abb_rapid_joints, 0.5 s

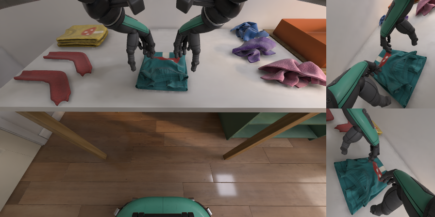R joints 126 44 -92 104 82 -66 37, 603 -74 867, -3 -1 -100, 89 46 -3, 76, tips 15 1 124, 21 93 125, 4 92 125, -12 93 122, -27 91 109. L joints 125 44 -91 103 85 -63 30, 607 68 865, -2 -1 -100, -84 54 2, 76, tips 15 -1 124, 21 -92 125, 4 -93 125, -12 -93 121, -27 -94 107. Torso joints 79. Base. Head 0 32. Camera 247 0 1083, 59 0 -81, 0 -100 0
T_ROB_R: MoveAbsJ [126.4,44.1,-91.5,104.2,82.2,-66.4,36.8], vmax, fine, tool0;
T_ROB_R: g_MoveTo 76.1;
T_ROB_R: Set_thumb [14.7,1.3,124.2];
T_ROB_R: Set_index [20.7,92.5,125.3];
T_ROB_R: Set_middle [4.0,92.4,125.3];
T_ROB_R: Set_ring [-12.4,93.0,121.7];
T_ROB_R: Set_little [-27.0,90.9,108.5];
T_ROB_L: MoveAbsJ [125.3,44.1,-91.0,102.6,85.3,-63.4,29.7], vmax, fine, tool0;
T_ROB_L: g_MoveTo 76.1;
T_ROB_L: Set_thumb [15.0,-1.4,124.3];
T_ROB_L: Set_index [21.0,-92.3,125.2];
T_ROB_L: Set_middle [4.2,-92.6,125.5];
T_ROB_L: Set_ring [-12.4,-93.3,121.2];
T_ROB_L: Set_little [-27.3,-94.1,107.4];
Set_torso [79.0];
Set_base [0.0,0.0,0.0];
Set_head [-0.1,32.0];

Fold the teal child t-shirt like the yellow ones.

T_ROB_R: MoveAbsJ [125.1,45.8,-91.8,108.2,82.4,-67.1,39.3], vmax, fine, tool0;
T_ROB_R: g_MoveTo 76.3;
T_ROB_R: Set_thumb [14.7,1.4,124.3];
T_ROB_R: Set_index [20.7,92.7,125.3];
T_ROB_R: Set_middle [4.0,92.8,125.3];
T_ROB_R: Set_ring [-12.4,93.2,121.7];
T_ROB_R: Set_little [-27.6,93.9,107.6];
T_ROB_L: MoveAbsJ [124.0,45.6,-91.4,106.4,85.1,-64.0,32.5], vmax, fine, tool0;
T_ROB_L: Set_thumb [15.1,-1.5,124.3];
T_ROB_L: Set_index [21.0,-92.5,125.1];
T_ROB_L: Set_middle [4.3,-92.8,125.5];
T_ROB_L: Set_ring [-12.3,-92.8,121.6];
T_ROB_L: Set_little [-27.2,-94.3,107.3];
